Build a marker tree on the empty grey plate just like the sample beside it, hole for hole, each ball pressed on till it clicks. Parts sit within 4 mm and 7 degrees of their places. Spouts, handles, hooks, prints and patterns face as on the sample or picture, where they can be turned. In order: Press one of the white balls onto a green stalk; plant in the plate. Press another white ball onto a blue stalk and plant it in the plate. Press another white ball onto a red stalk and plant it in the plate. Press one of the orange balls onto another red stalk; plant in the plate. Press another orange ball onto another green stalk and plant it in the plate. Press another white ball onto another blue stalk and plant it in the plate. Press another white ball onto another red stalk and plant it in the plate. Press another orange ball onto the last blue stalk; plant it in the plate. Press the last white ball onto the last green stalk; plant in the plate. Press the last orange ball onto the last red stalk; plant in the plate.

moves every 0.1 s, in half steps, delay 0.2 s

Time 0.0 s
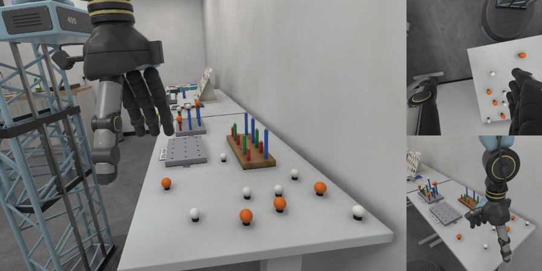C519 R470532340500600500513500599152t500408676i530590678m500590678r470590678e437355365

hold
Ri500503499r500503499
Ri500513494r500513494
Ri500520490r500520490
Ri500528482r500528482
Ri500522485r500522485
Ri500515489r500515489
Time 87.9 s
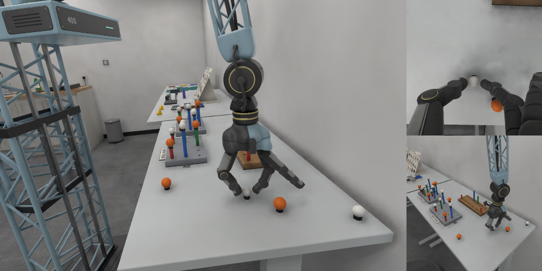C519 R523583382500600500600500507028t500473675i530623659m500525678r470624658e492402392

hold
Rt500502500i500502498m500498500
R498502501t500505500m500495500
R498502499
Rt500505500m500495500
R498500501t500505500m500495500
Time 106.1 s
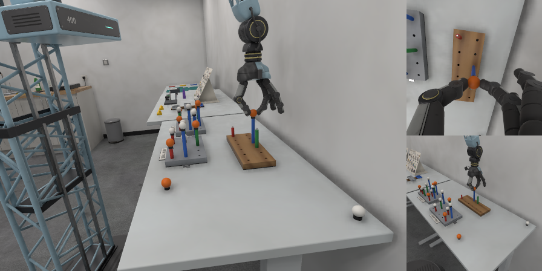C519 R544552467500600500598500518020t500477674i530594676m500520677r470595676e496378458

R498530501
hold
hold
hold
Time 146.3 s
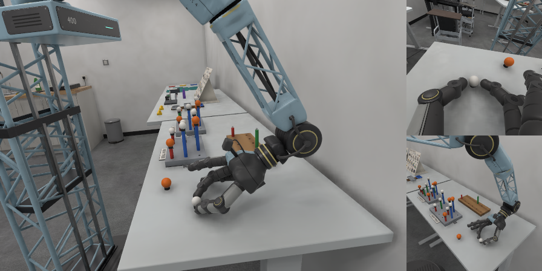C519 R493585375415553496488489599030t500472676i530611667m500525678r470611667e488452381

hold
Ri500504496r500504497
hold
hold
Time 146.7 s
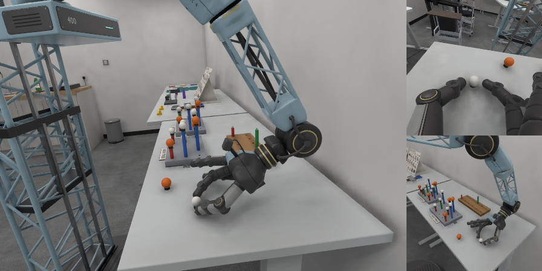C519 R493585375415553496488489599035t500470676i530623659m500528678r470623658e488452381

R498484501501500496500i500501499
R498466501501500487500
R498460499500500477500i500501500
R496466499500500469500e475400453
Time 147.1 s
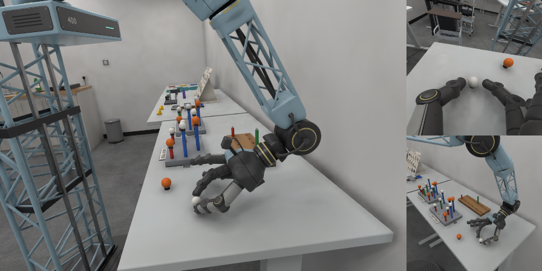C519 R493583375416555496488489599035t500470676i530624657m500528678r470625657e488450380

R493470498501500465500
R494472500503502464500
R494472500503502464500
R494474500503500464500
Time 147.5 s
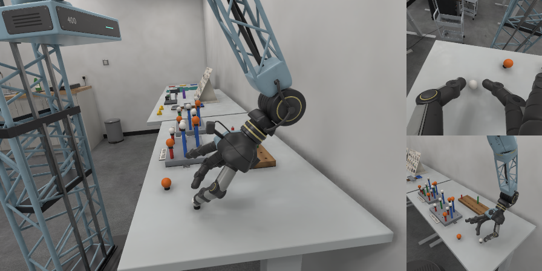C519 R492577375431572495485493599035t500470676i530625657m500528678r470625657e483430372

R494474500503500464500
R491474498503500464500
R491478496503500464500
R489484499503500464500
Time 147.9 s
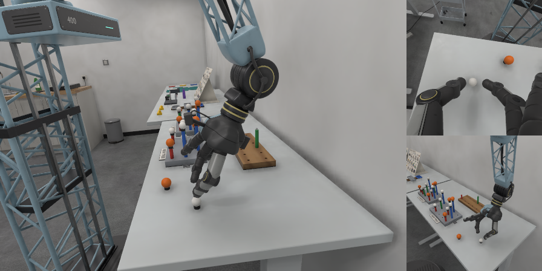C519 R492572375452588496484496599035t500470676i530625657m500528678r470625657e475410365

R492498500503500464500
R494514500503500464500e482466496
R494524500504500468500e498482507
R494526500503500472500e519490526
